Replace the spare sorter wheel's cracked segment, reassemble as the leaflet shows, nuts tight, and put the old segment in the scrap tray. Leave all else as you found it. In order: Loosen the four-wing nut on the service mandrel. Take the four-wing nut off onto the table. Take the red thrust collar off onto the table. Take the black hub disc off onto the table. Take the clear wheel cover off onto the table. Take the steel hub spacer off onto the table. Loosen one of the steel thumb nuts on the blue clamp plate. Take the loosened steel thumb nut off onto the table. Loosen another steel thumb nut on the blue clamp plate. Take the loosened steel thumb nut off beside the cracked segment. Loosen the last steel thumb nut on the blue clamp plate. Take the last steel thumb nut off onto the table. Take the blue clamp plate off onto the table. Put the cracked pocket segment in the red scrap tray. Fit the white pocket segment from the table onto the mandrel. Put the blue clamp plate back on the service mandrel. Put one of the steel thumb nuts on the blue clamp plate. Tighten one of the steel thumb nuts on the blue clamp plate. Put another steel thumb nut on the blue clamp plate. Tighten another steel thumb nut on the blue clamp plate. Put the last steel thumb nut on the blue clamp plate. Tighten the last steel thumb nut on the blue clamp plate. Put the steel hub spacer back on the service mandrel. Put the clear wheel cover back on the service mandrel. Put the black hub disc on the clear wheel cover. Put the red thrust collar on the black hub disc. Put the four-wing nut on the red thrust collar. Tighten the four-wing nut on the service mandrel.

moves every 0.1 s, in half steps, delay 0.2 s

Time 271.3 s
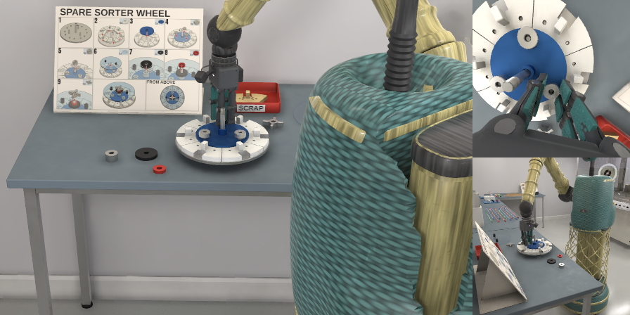C528 R493720715499600500474500597026e552574661

R500498500502586498500
R500498500502558498500
R500498500502528498500
hold
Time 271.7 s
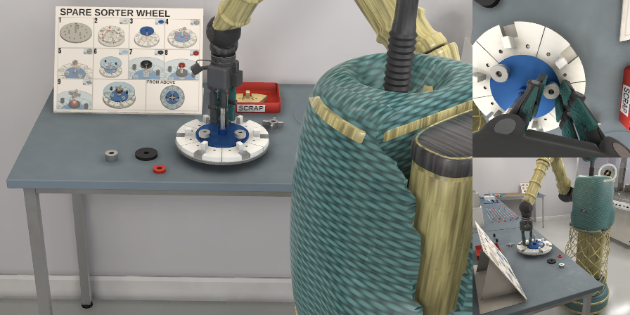C528 R493720715499600499550501586026e539574649

R498498500
hold
R500498500502500498510
R500498500502500498508e502498500
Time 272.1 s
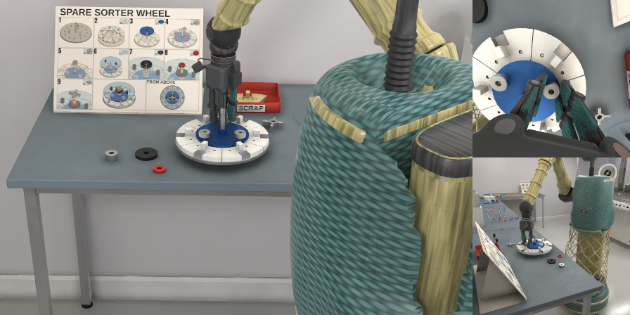C528 R493720715499600499561501579026e536574647

Re504498502
R500498500500498500500
R500500500500490500500
R500500498500468500500
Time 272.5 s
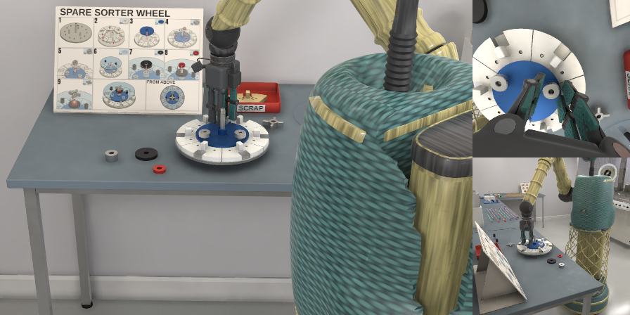C528 R493720715500600500561500579034e537574648

R500500498500440500500
R500500500500410500500
R502500500498388500500e564502553
R500500500498382500500
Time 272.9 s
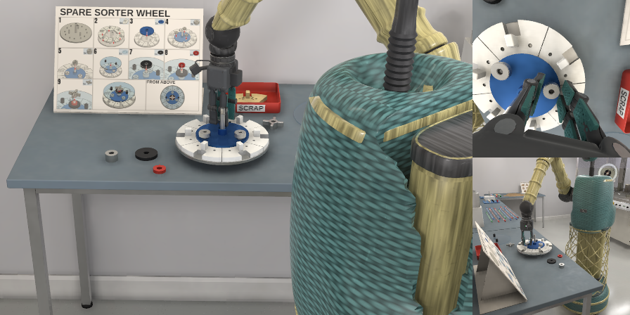C528 R492720715500600500532500595034e540573651

R500500500500382500500e571510560
R500500498500382500500
R500500498498380500500
R500500500498382500500
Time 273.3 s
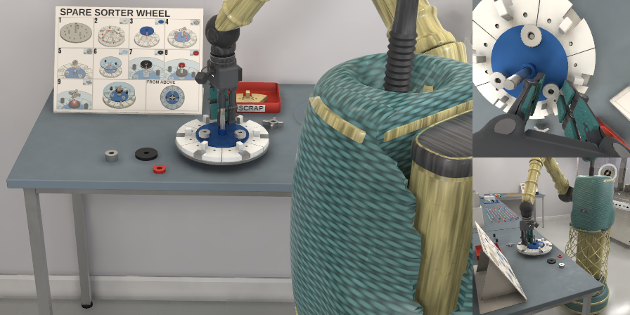C528 R493720715500600501447500585034e554574662

R500500500498384502500e569530558
R500500500498382500500
R500500500498380500500e566540556
R498500498498382500500
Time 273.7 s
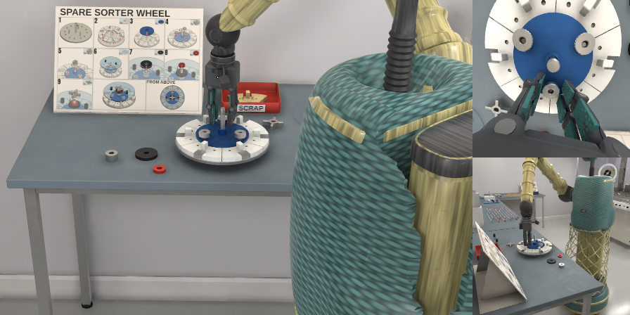C528 R493720715500600500401500512034e568579674

R500500500500382500500e558544547
R500500500500382500500
R500500500498382502500
R498500498498384500500e545546538
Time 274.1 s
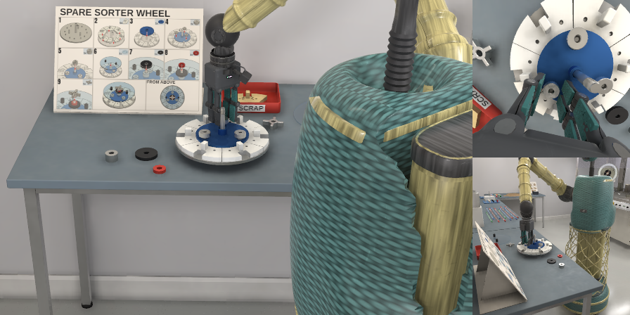C528 R493720715500600500428501430034e581588685

R500500498500386500500
R500500498500390500500e536542529
R500500498498390500500
R500500500498392500500
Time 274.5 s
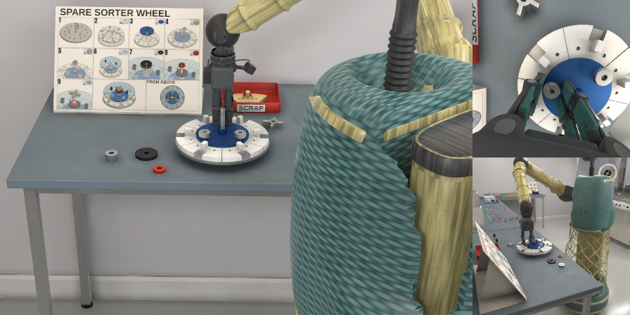C528 R493720715500600500506500400034e591597693

R498500500498394500500e524538520
R498500498500392500500
R500500498500392500500e523536518
R500500498500392500500
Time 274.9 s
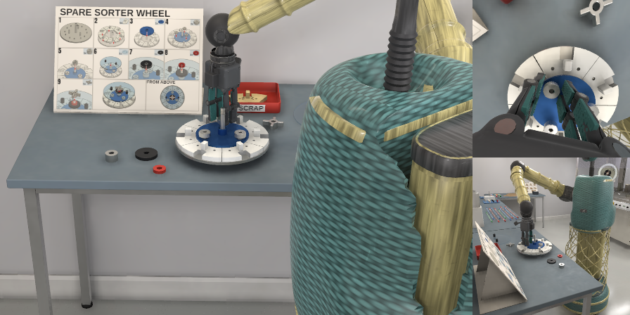C528 R493720715500600500577500436034e597606698

R500500500498392500500e519536516
R498500500498394500500
R500500500498396500500
R498500498500396502500e513524509
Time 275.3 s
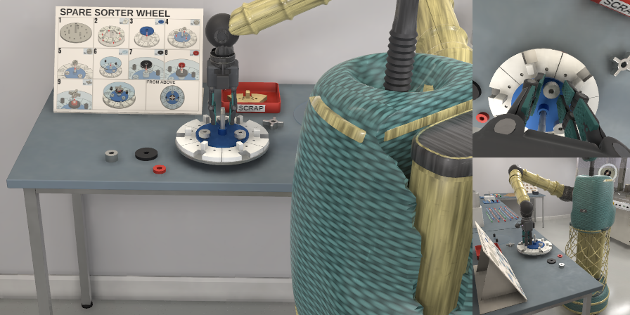C528 R493720715500600500599500512034e601613701

R498498498500396502500e515530511
R500500498500398500500
R500500500500410500500e507520507
R500500498500430500466
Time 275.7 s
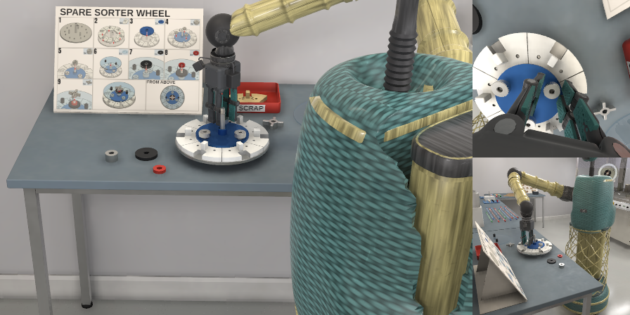C528 R493720715500600500563500578034e604619704

R500500500500460500500
R498498500500484500500
hold
R498500500500502500500
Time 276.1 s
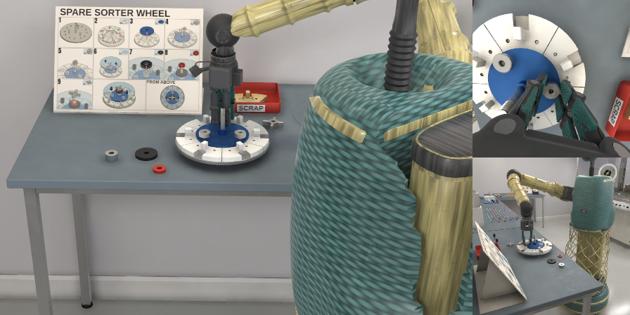C528 R493720715500600500524500597027e605622705

R498500500500520500500
R500500500500544500500e500494498
R500500500500570500500
R500500500500592500500e493482493
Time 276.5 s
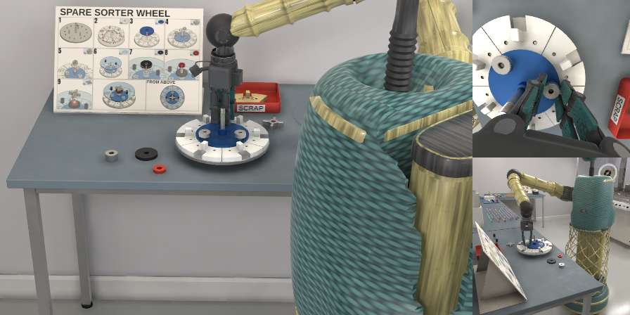C528 R493720715500600500534500594027e605621704

R498500500500602500500
R498500500502604500500e489480493
R498500500502604500500
R500500500500604500500
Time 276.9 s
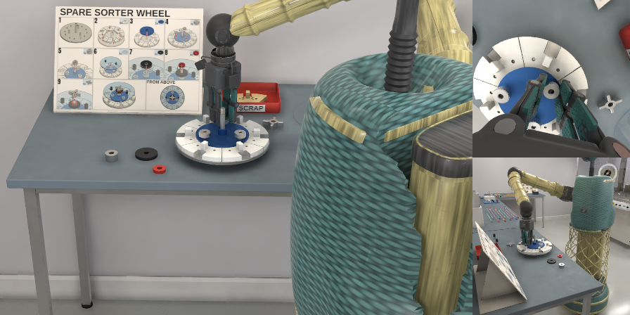C528 R493720715500600500585500552027e603618703

R500500500500604500500e485470487
R500500500502604500500e485474489
R498500500502604498500
R498500500502608498500e477466484
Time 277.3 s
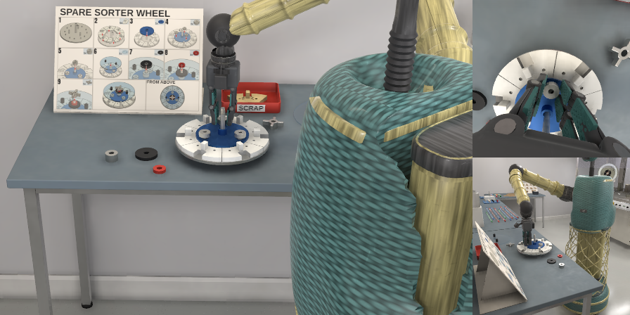C528 R493720715500600500597500477026e600612701

R498500500502610500500
R500500500502608500500
R500500500502608500500e474462478
R498500500502610500500
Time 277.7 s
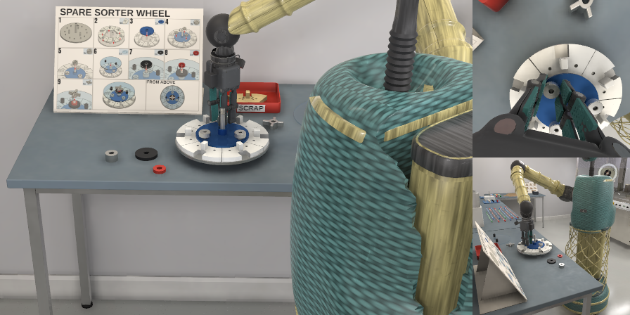C528 R493720715500600500551500414026e596605698

R498500500502610498500e466460473
R498500500502612498500
R500500500502614498500
R500500500502614498500e455454462
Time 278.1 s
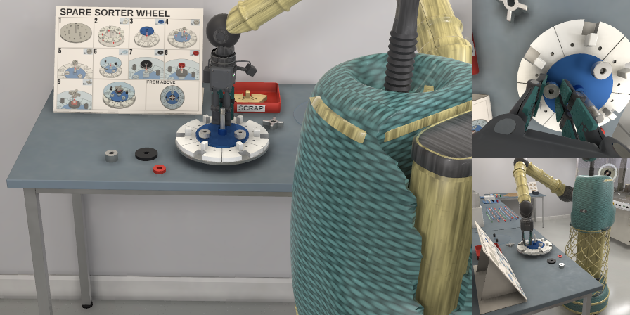C528 R493720715500600499472499404026e590597693

R500500500502614498500
R500500500502614498500e445458457
R500500500502614498500
R500500500502614498500
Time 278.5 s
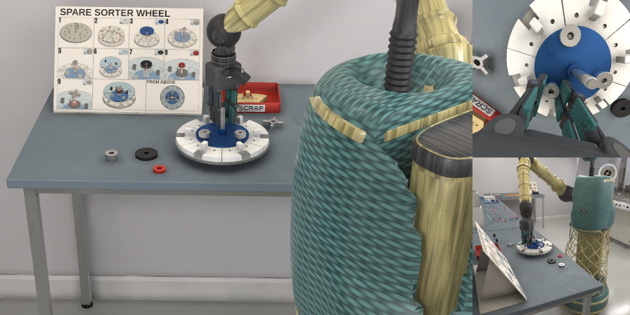C528 R493720715499600499409499458026e581588685

R500500500502616498500e434464446
R500500500500616498500
R500500500500614498500
R500500500500614496500e428478444
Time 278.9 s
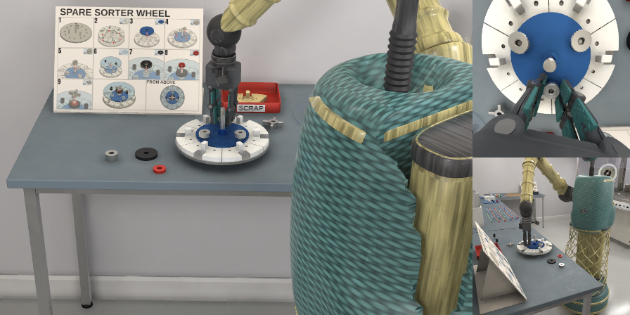C528 R493720715499600500409499542026e569579675

R500500500500616496500
R500500500500608498500e434488446
R500500500502600498500e442492451
R500500500502588498500
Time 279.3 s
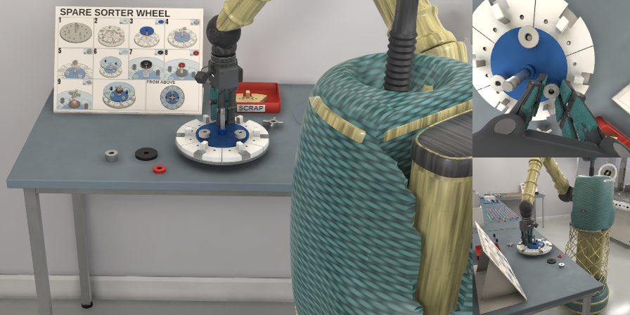C528 R493720715499600499472500596026e555575663

R500500500502578498500
R500500500502566498500
R500500500500558498500
R500500500500546500500e455504464
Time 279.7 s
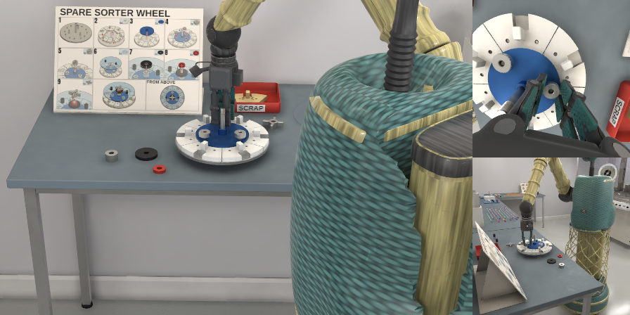C528 R493720715499600500532500595027e545573654

R500500500500538500500
R500500500500528498500
hold
hold
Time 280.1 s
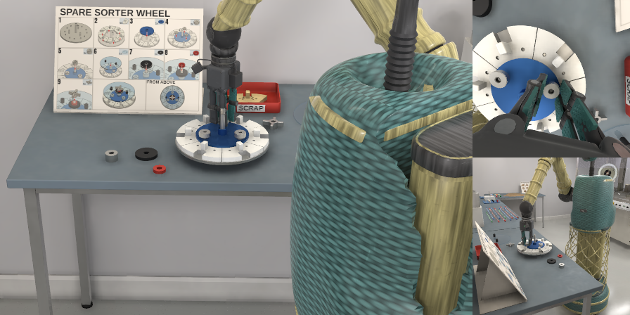C528 R493720715499600500557501582026e537574648

R498500500502502500510
R500500500502500500508
hold
hold
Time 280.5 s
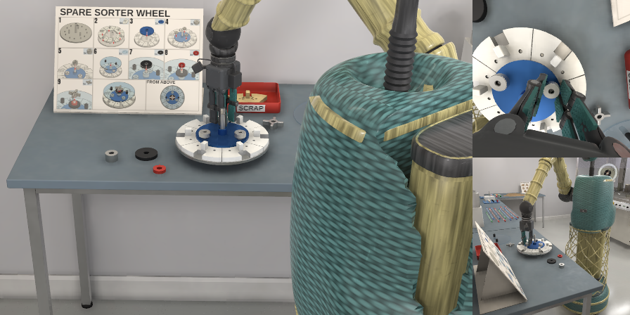C528 R493720715500600500561500579030e535574647

hold
hold
R500486500500496500500
R498466500500490500500
R500438500500476500500
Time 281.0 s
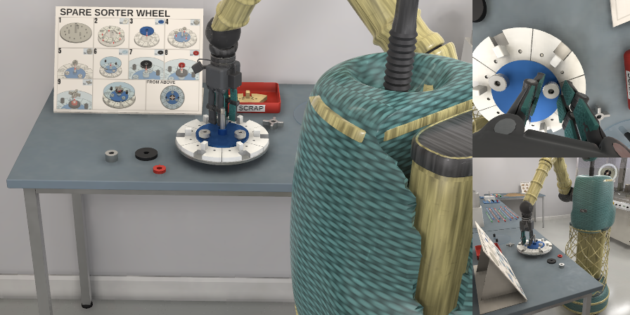C528 R493720715500600500561500580035e535574646

R498420498498458500500
R485414493498446500500
R467424487500440500512e543470494
R438454475500438500500e520490502
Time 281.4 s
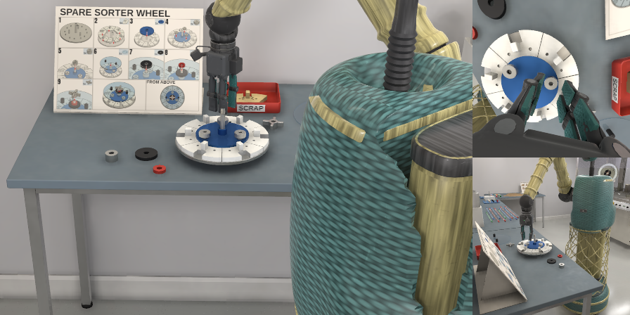C528 R492709715500600500545500589035e541568644

R415482465498438500500e493510507
R401498462498440500500e475520508
R401502460500442500500e471524510
R403500460500442500500e471526510
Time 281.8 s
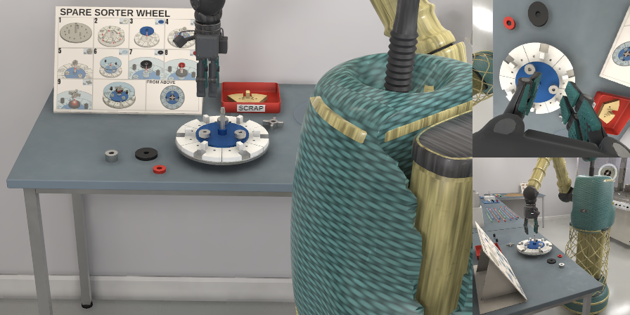C528 R480698710500600500501500600047e545565643

R403500458500442500500e469532511
R401500460498442502500
R401502460498442502500
R403500460500444502500
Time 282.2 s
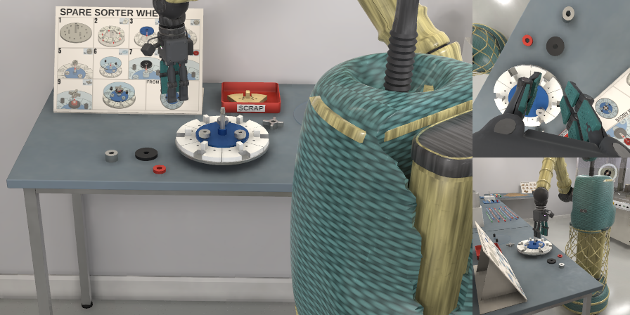C528 R459697702501600500458500591047e538571645

R401502458500442502500
R403512460500438502500e458550517
R411528464500434500500e460558521
R436558475500430500500
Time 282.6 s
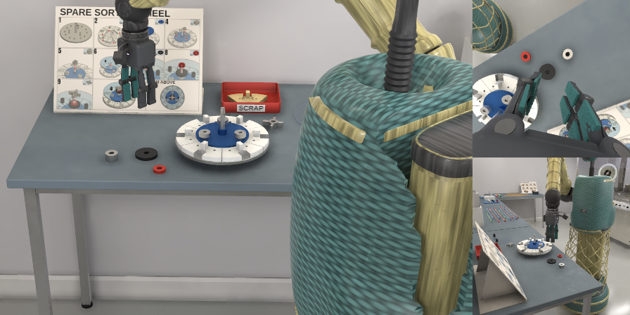C528 R438698693500600500424500565046e530579646

R461582483498432502500
R483594491498438502500
R496590498500448502500
R500572498500466502500e494542528
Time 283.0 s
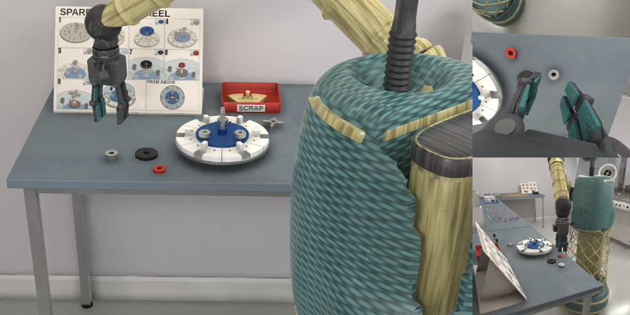C528 R423709687501600500402501519046e522593652

R500550498500484502500e496530520
R502528500e499516510
R504514500
R502504500
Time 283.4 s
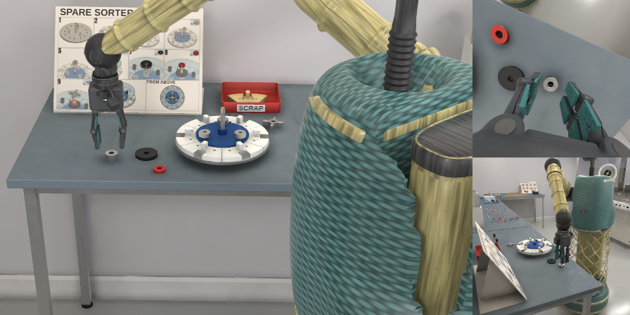C528 R423725687500600500400500492047e519603658

hold
hold
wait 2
R500512500
R500526500
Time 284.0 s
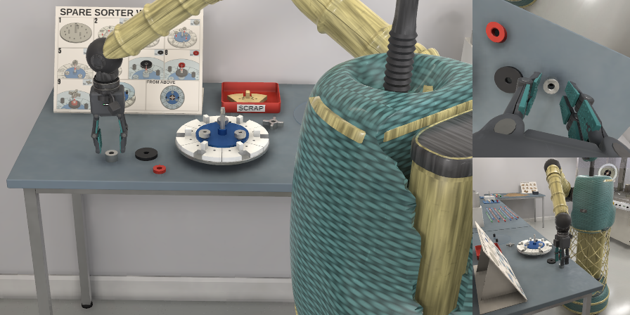C528 R423727687500600500400500492047e519604658

R498534498
R498528500
R500516498
R502504500
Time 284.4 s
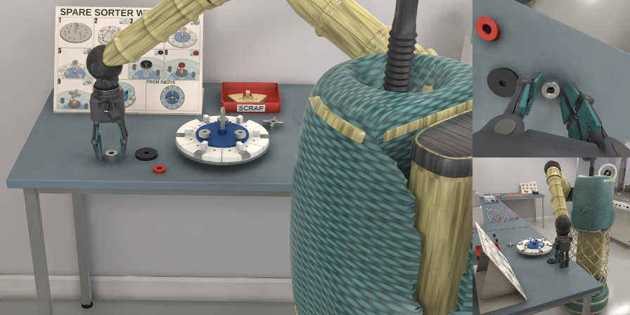C528 R423732687500600500400500492047e518606658

R502500500
R500500500500498500460
R500500498500498500460
R500500500500500500460
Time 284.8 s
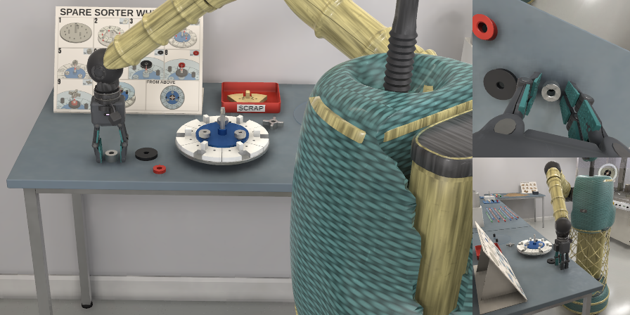C528 R423733687500600500400500492047e517607659

R500498500500500500467
hold
hold
hold
hold
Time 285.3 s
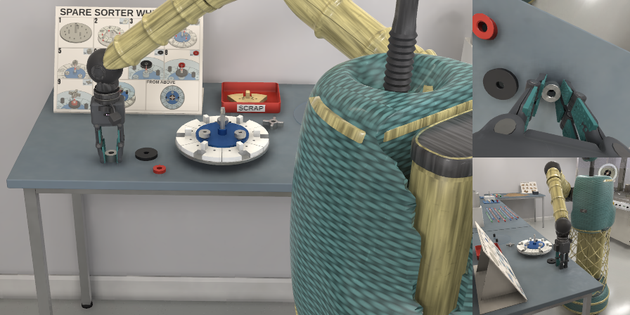C528 R423733687500600500400500491028e517608659

R500482500
R500460500
R500428500
R502404500500502500500e525448490
R506388502e533442491
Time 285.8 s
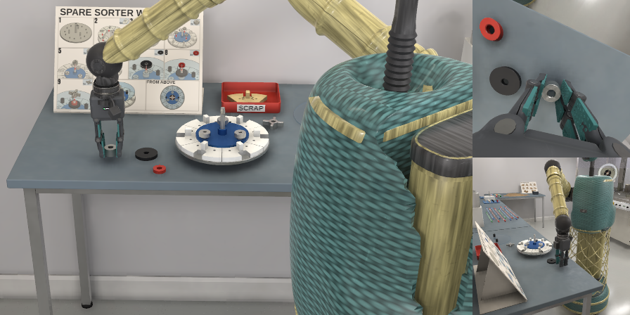C528 R423728687500600500400500491028e518605658

R516390503500502498500e539440491
R542404507500502498500e552436496
R569424516
R593454522
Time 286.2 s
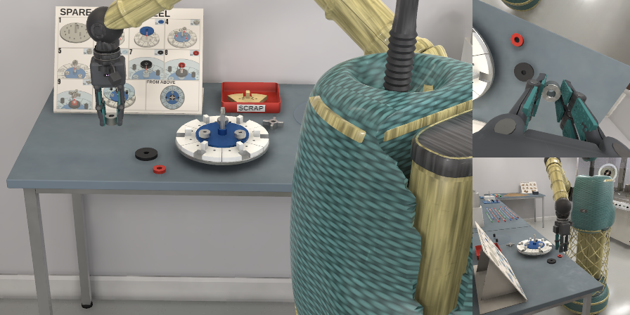C528 R425705687500600500400500493028e525593656

R604480523
R610496525498502498500e583454521
R612498525e583460521
R612498525500502500500e583464517
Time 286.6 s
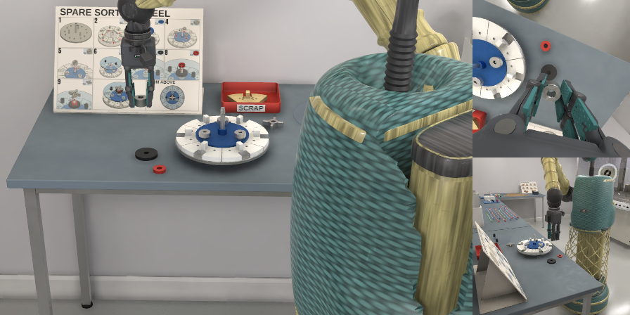C528 R445697692500600500400500493028e540579657

R612498525500502500500e581466515
R610498525500502498500e579470513
R608498523e579474513
R604500523e576478508
